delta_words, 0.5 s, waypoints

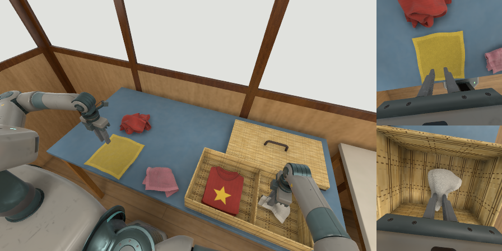R 390 812 295, 0 100 0, -38 0 -93, 18. L -446 725 581, 0 100 0, 93 0 -38, 30. Base. Camera 1658, 1 72 69, 100 -1 0

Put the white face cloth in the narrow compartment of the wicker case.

R left 8 down 29 away 3 tipaway 0 close 9 L right 0 tipaway 0 B500500500
